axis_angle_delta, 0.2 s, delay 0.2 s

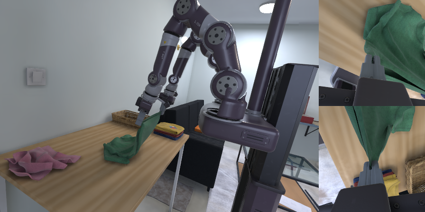R 413 -139 232, 20 2 -98, 98 -4 20, 3. L 411 145 233, 30 -4 -95, 35 -92 15, 3. Base. Camera 69 759 463, 37 -91 -19, -91 -40 14

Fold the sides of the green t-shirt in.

right position: 3.6 0.0 5.7; rotation: 0.15 -0.99 0.01 6.0; gripper: 0.3
left position: 3.6 0.0 5.6; rotation: -0.06 -1.00 0.00 4.7; gripper: 0.4
base: 0.0 0.0 0.0
